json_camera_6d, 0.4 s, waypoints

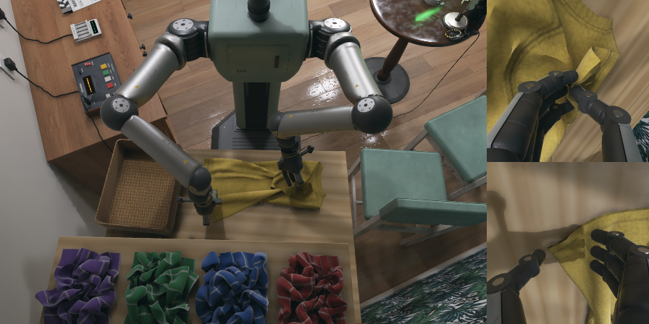R -127 177 1241, 2 38 93, 2 -93 38, 57, tips 0 -38 145, 23 37 146, 0 37 147, -23 37 146. L 196 73 1279, 22 69 69, 41 58 -71, 2, tips 0 13 145, 23 3 145, 0 -7 148, -23 3 145. Base. Camera 2008, -3 -38 -93
{"right": {"position": [-0.127, 0.177, 1.241], "rotation": [-1.000, -0.008, 0.029, 0.018, -0.926, 0.376], "gripper": 0.057, "thumb": [0.000, -0.038, 0.145], "index": [0.023, 0.037, 0.146], "middle": [0.000, 0.037, 0.147], "ring": [-0.023, 0.037, 0.146]}, "left": {"position": [0.196, 0.073, 1.279], "rotation": [0.887, -0.437, 0.151, 0.406, 0.581, -0.705], "gripper": 0.002, "thumb": [0.000, 0.013, 0.145], "index": [0.023, 0.003, 0.145], "middle": [0.000, -0.007, 0.148], "ring": [-0.023, 0.003, 0.145]}, "base": [0.000, 0.000, 0.000]}

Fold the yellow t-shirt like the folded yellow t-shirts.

{"right": {"position": [-0.126, 0.181, 1.241], "rotation": [-1.000, -0.009, 0.026, 0.018, -0.933, 0.360], "gripper": 0.058, "thumb": [0.000, -0.038, 0.145], "index": [0.023, 0.037, 0.146], "middle": [0.000, 0.037, 0.147], "ring": [-0.023, 0.037, 0.146]}, "left": {"position": [0.196, 0.073, 1.278], "rotation": [0.887, -0.437, 0.151, 0.406, 0.580, -0.706], "gripper": 0.000, "thumb": [0.000, 0.004, 0.141], "index": [0.023, 0.003, 0.145], "middle": [0.000, 0.004, 0.144], "ring": [-0.023, 0.005, 0.145]}, "base": [0.000, 0.000, 0.000]}
